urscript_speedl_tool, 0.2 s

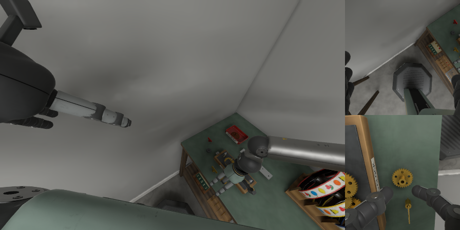R 289 675 161, 0 100 0, -86 0 -51, 24, tips 0 -21 145, 23 103 129, 0 20 146, -23 98 133. L -163 158 140, 6 91 42, 99 0 -15, 126, tips 0 76 145, 23 -74 147, 0 -74 147, -23 -74 147. Base. Camera 751, 0 74 67, 100 0 0

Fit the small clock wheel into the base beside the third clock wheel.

speedl(in_tool([-0.002, -0.003, 0.019, 0.00, 0.00, 0.00]), a=5) # right
rq_move(207) # right
set_thumb([0.000, 0.000, 0.000]) # right
set_index([0.000, 0.000, 0.000]) # right
set_middle([0.000, 0.000, 0.000]) # right
set_ring([0.000, 0.004, -0.005]) # right
speedl(in_tool([0.000, 0.000, 0.000, 0.00, 0.00, 0.00]), a=5) # left
rq_move(0) # left
set_thumb([0.000, 0.000, 0.000]) # left
set_index([0.000, 0.000, 0.000]) # left
set_middle([0.000, 0.000, 0.000]) # left
set_ring([0.000, 0.000, 0.000]) # left
set_base([0.000, 0.000, 0.00])
